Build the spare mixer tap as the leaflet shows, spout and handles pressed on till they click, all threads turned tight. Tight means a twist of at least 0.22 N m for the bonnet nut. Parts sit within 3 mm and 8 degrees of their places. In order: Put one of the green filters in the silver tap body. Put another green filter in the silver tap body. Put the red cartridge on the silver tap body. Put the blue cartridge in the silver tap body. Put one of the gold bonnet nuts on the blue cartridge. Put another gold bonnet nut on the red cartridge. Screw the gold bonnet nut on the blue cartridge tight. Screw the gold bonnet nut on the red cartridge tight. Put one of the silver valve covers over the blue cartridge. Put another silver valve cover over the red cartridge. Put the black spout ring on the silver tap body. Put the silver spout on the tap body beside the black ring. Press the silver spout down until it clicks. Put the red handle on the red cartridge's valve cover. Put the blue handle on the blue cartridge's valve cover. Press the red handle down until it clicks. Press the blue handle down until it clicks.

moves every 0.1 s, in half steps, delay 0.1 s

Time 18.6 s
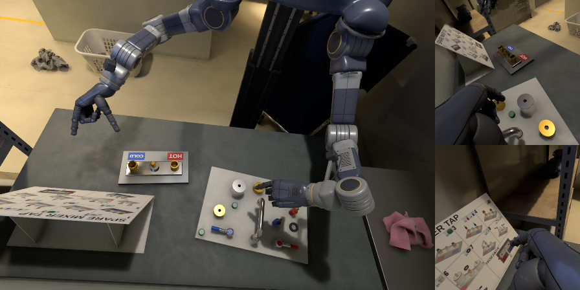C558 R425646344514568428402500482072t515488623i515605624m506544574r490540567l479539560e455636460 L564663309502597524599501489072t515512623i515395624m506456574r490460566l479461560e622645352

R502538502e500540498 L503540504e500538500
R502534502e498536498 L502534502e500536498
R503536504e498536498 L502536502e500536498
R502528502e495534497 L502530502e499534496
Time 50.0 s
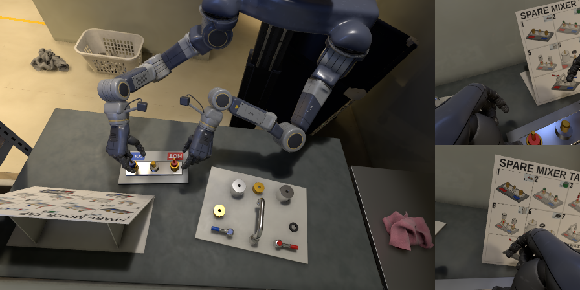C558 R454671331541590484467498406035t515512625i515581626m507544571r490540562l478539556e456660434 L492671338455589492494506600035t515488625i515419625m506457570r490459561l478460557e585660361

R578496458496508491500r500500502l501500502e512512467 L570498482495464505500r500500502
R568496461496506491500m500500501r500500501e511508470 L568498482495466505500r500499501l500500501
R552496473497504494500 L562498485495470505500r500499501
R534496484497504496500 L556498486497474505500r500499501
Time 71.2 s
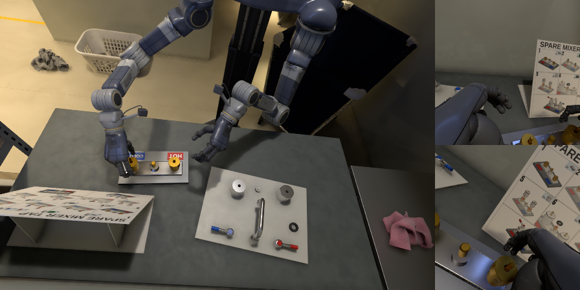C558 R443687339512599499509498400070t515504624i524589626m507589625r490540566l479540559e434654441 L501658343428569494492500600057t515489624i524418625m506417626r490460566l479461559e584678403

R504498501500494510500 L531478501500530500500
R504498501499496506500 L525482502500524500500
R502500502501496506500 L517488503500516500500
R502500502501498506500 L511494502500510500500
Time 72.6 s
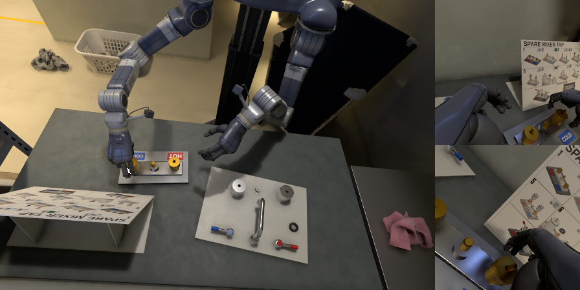C558 R443687339500600499515499401070t515504624i524589626m507589625r490541566l479540559e433653440 L507653343428569511515500599057t515489624i524418625m506417626r490460566l479461560e588676400

R542498464500500502500
R532498454
R512498455e504478455
R497498462
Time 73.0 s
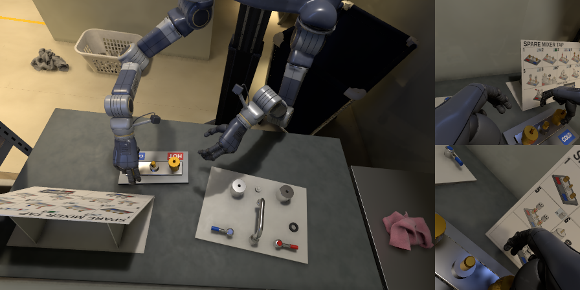C558 R449687332500600500515500401074t516500624i524589626m507589625r490541566l479540559e434651433 L507653343428569511515500599057t515489624i524418625m506417626r490460566l479461560e588676400

R485498470t495508501
R474498478t491509501
R465498488t487508500
R462500503t486505500
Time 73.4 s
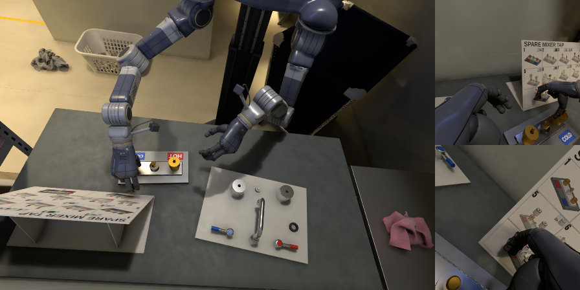C558 R448687325500600500514500401071t527503625i524589626m507589625r490541566l479540559e435648427 L508653343428569511515500599057t515489624i524418625m506417626r490460566l479461560e588676400

R462502517t483498499
R471504530t486491499
R484504537t490485499
R505502538t497483499
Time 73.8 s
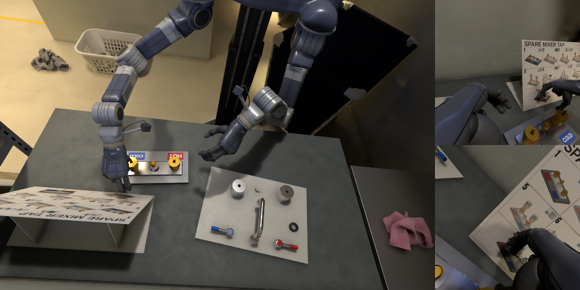C558 R441687326499600499515499401056t509518624i524589626m507589625r490541566l479540559e434647429 L507654343428569511515500599057t515489624i524418625m506417626r490460566l479461560e588677400

R518500531t503485499
R528500519t508490500
R532502509t510494501
R530500497t512500501e503496491
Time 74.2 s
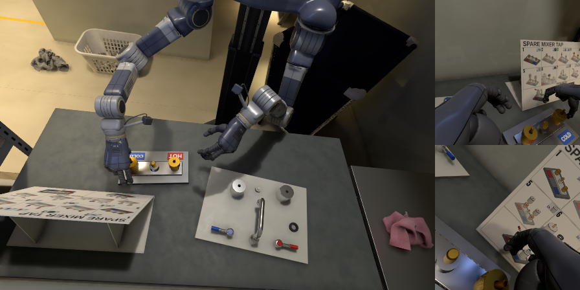C558 R443687332499600499515499401075t504499622i524589626m507589625r490541566l479540559e433650434 L507653344428569511515500599057t515489624i524418625m506417626r490460566l479461560e588677400

R530500487t513503501
R524500475t512508501
R512498467t506512501
R494498468t499513501
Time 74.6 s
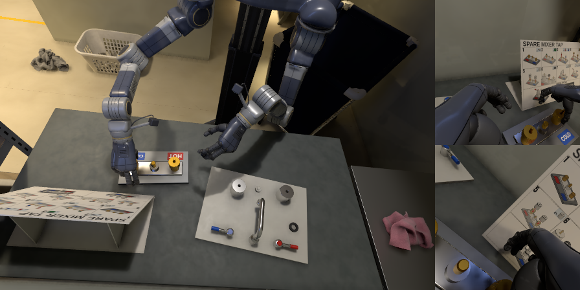C558 R448687330500600500515500401081t521493623i524589626m507589625r490541566l479540559e434650431 L507653344428569511515500599057t515489624i524418625m506417626r490460566l479461560e588676400

R480500477t494511501
R470500491t492508501
R464500504t490504500
R467502518t488498500
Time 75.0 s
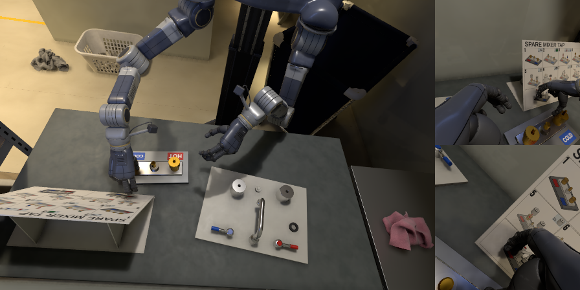C558 R446687324500600500515500401064t527510624i524589626m507590625r490541566l479540559e435647427 L508654343428569511515500599057t515489624i524418625m506417626r490460566l479461560e588676400

R470504528t485492500
R482504536t485484500
R497504541t490478500
R515504536t499476499
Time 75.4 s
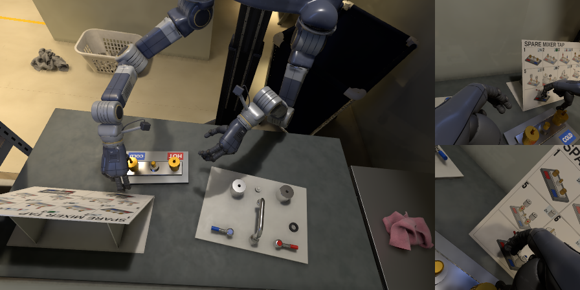C558 R441687327499600499515499401053t509521623i524589626m507590625r490541566l479540559e434648430 L507654343428569511515500599057t515489624i524418625m506417626r490460566l479461560e588676400

R529502525t505481499e499508514
R534500510t509489500
R534500496t510496501
R528500485t510502501
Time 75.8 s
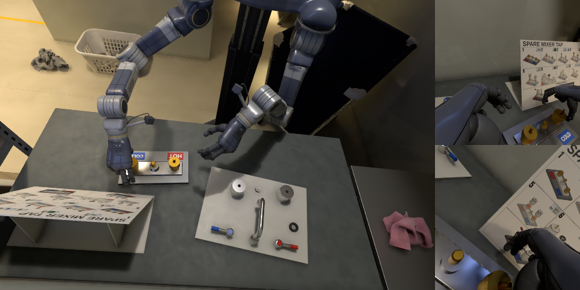C558 R444687332499600499515499401079t506495622i524589626m507590625r490541566l479540559e433650434 L507653344428569511515500599057t515489624i524418625m506417626r490460566l479461560e588676400

R520500478t509507501
R505500473t505511501
R492500469t499512501
R479498473t494512501
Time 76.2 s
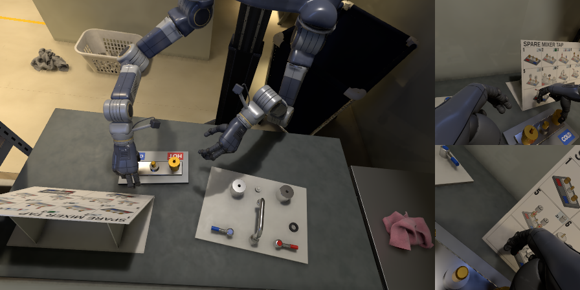C558 R449687328500600500515500401080t523494623i524589626m507590625r490541566l479540559e435649430 L507653344428569511515500599057t515489624i524418625m506417626r490460566l479461560e588676400

R469498483t492510501
R459498497t487508500
R456502514t484502500
R465502531t485495499
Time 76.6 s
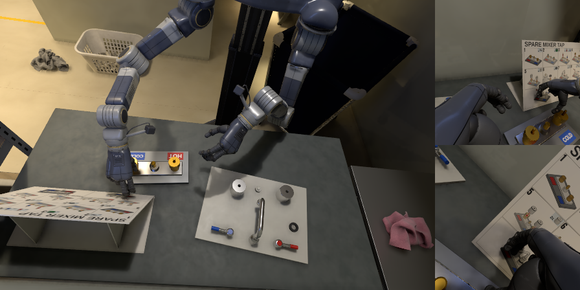C558 R445687323500600499515499401061t525513624i524589626m507590625r490541566l479540559e435647426 L508654343428569511515500599057t515489624i524418625m506417626r490460566l479461560e588676400

R481504544t489489500e488508533
R502502546t495486500
R519500541t500488500
R533498525t503492500
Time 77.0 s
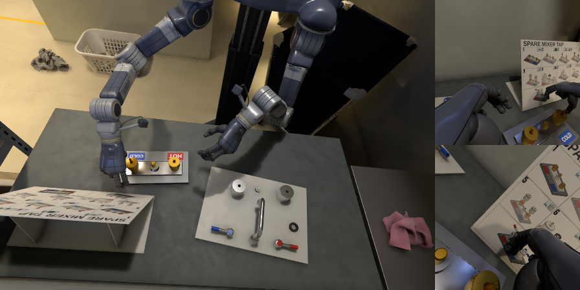C558 R439687330500600500515500401065t507508623i524589626m507590625r490541566l479540559e433649433 L507654343429569511515500599057t515489624i524418625m506417626r490460566l479461560e588676400

R540500509t505495500
R539500493t507499501
R535500480t508502501
R525498467t508505501
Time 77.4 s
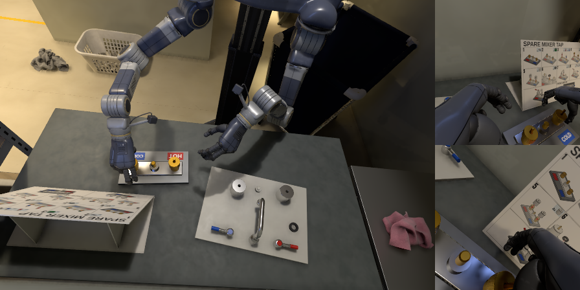C558 R446688333500600500515500401077t509497623i524589626m507590625r490541566l479540559e434651435 L507653343428569511515500599057t515489624i524418625m506417626r490460566l479461560e588676400

R509498460t504508501
R489498461t500509501
R472498470t497509501
R461498485t493508500
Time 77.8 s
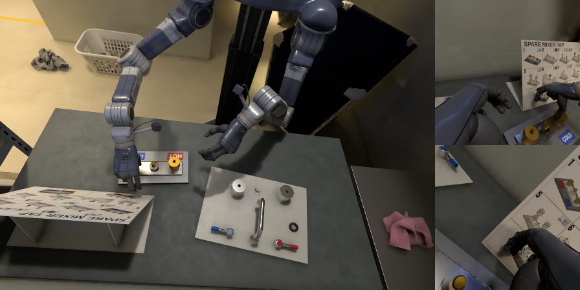C558 R450688326500600500515500401074t522500624i524589626m507590625r490541566l479540559e436649428 L507653343428569511515500599057t515489624i524418625m506417626r490460566l479461560e588676400

R454498502t490504500e492488499
R454500518t488499499e488494514
R459502534t486493499e488502524
R468504548t486486499
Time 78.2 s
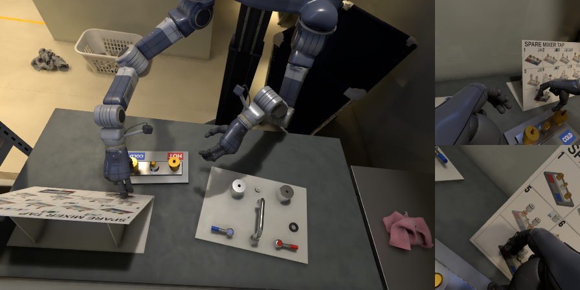C558 R443687324500600499515499401055t523518624i524589626m507590625r490541566l479540559e435647427 L508654343428569511515500599057t515489624i524418625m506417626r490460566l479461560e588676400

R482506560t490480499
R513504563t498480499
R532498555500494500500t503492500
R526498534500470500500t506500501
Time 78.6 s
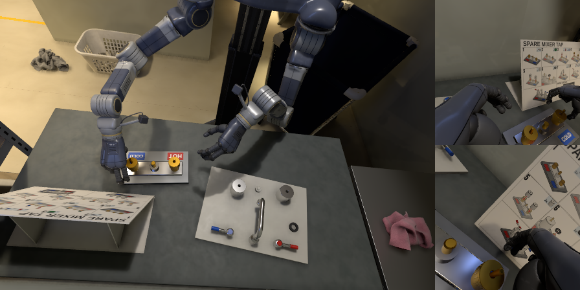C558 R439688335500600499515499401071t508503623i524589626m507590625r490541566l479540559e433651437 L507653344429569511515500599057t515489624i524418625m506417626r490460566l479461560e588676400

R510498510502446500500t506504502
R500500500502434500500t504504501
R500498500500438500500e493470461
R502496502498470500500
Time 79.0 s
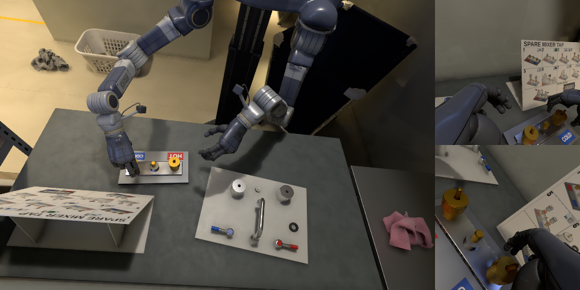C558 R443688339500600500548500412070t514504624i524589626m507590625r490541566l479540559e432650437 L507653343428569511515500599057t515489624i524418625m506417626r490460566l479461560e588676400

R502496502498502500500
R503498504500510500500
hold
hold
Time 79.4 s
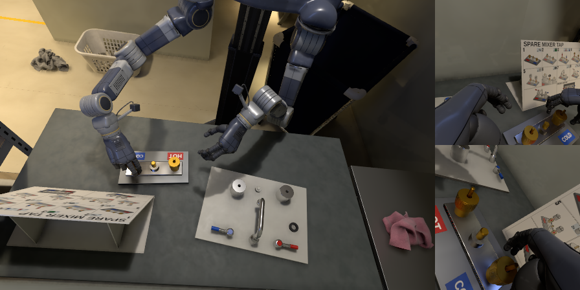C558 R443688339500600499556499417069t515505624i524589626m507590625r490541566l479540559e432648435 L507653343428569511515500599057t515489624i524418625m506417626r490460566l479461560e588676400

hold
hold
Rt500504500i500497500m500496500
Ri500496500m500495500
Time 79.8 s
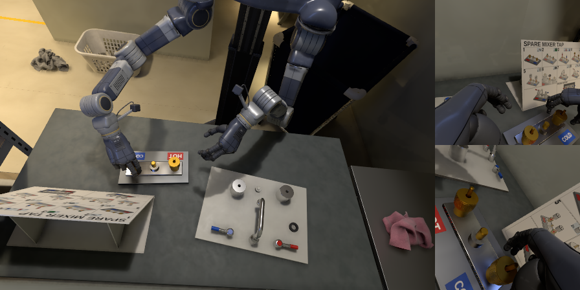C558 R443688339500600500556500417069t515505624i524589626m507589625r490541566l479540559e432648435 L507653343428569511515500599057t515489624i524418625m506417626r490460566l479461560e588676400

Rt500504500m500495500
Rt500504500i500496500m500495500
Rt500504500i500495500m500495500
Rt500504500m500495500
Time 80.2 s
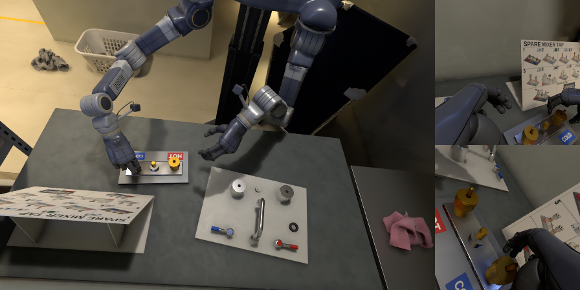C558 R443688339500600500556500417059t515509624i524584626m507583625r490541566l479540559e432648435 L507653343428569511515500599057t515489624i524418625m506417626r490460566l479461560e588676400

Rt500504500i500495500m500495500
Rt500504500i500495500m500495500
Rt500504500i500495500m500495500
Rt500504500i500494500m500495500
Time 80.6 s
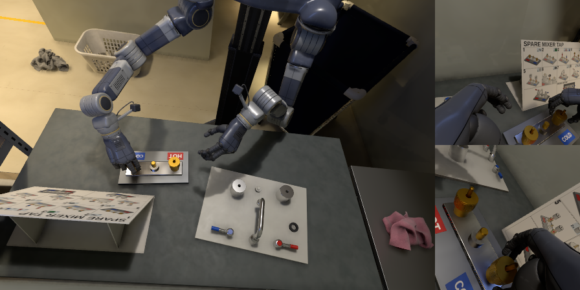C558 R443688339500600500556500417048t515514624i524578626m507577625r490541566l479540559e432648435 L507653343428569511515500599057t515489624i524418625m506417626r490460566l479461560e588676400

Rt500504500i500494500m500495500
Rt500504500i500494500m500495500
Rt500504500i500494500m500495500
Rt500505500i499499500m500501500
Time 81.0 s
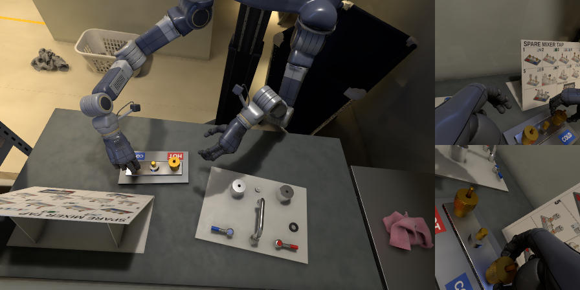C558 R443688339500600499556499417038t515519624i524572626m507572625r490541566l479540559e432648435 L507653343428569511515500599057t515489624i524418625m506417626r490460566l479461560e588676400

Rt500501500i499498500m500499500
Rt501512498i499493498m499494498r500500499
Rt502522494i499486496m499487496r500500497l500500497
Rt503531490i498481494m499484494
R502498502500504500500i498482495r500500497
R500498502500526500500t503530490i497482495m500484494r500500497l501501498
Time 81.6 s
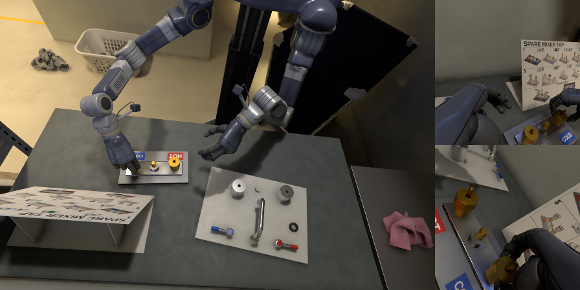C558 R443688339500600500555500417033t515522624i524570625m506570625r490540563l479540557e432648435 L507653343428569511515500599057t515489624i524418625m506417626r490460566l479461560e588676400

R500498502500550500500l501501498
R500498502500562500500r500500497l501501498
R500498502500560500500t508530490r500500497l500500498e501512518
R498498502498546500500
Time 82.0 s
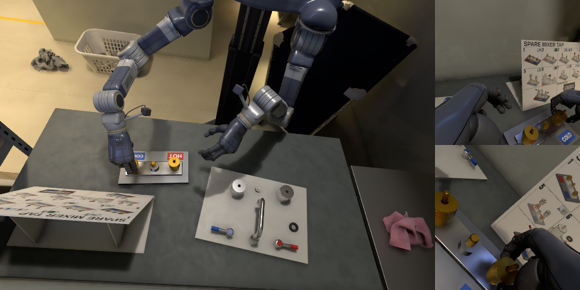C558 R443688339500600500523500403033t509522624i524569625m507571625r490540560l479541554e433652439 L507653343428569511515500599057t515489624i524418625m506417626r490460566l479461560e588676400

R500498502500490500500t512531490r500501497l500500498
hold
Rt512531490l500501498
hold
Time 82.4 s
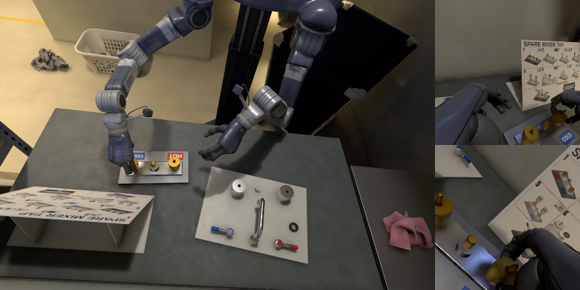C558 R443688339501600500522500402033t512521624i524569625m507570625r490541557l479541552e432652440 L507653343428569511515500599057t515489624i524418625m506417626r490460566l479461560e588677400

R503498504500502500500r499501499
R503498504500506500500
R503500504500526500500
R502500502500544500500
R502498502500534500500
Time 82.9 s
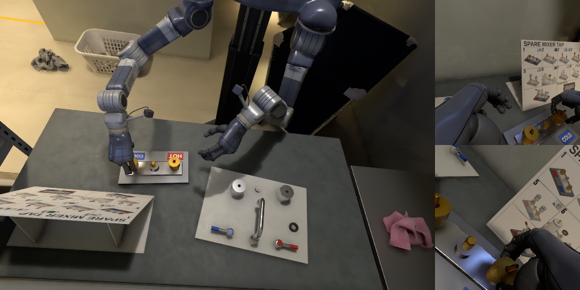C558 R443688339501600500514500401033t511522624i524569625m507571625r490542556l478542551e433652441 L507653343428569511515500599057t515489624i524418625m506417626r490460566l479461560e588677400

Rt514531490m498483494r500501499
hold
R500498502500504500500t517532490
hold
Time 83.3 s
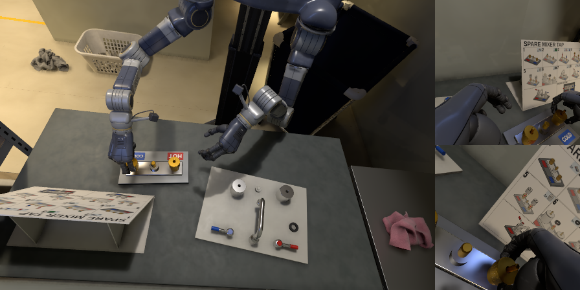C558 R443688339501600500501500400033t509522624i524569625m506571625r490543556l478542551e433654441 L507653343428569511515500599057t515489624i524418625m506417626r490460566l479461560e588677400

hold
Rt513524494i498487497m499487496 L494502501499500494500t500504500i500496500m500496499
R500496502t504508499i499496499m500496499 L486506500500498488500t500507500i500493500m500493499
R500494502t500499500i500501500m500501500 L476512502498496480500t500506500m500494500
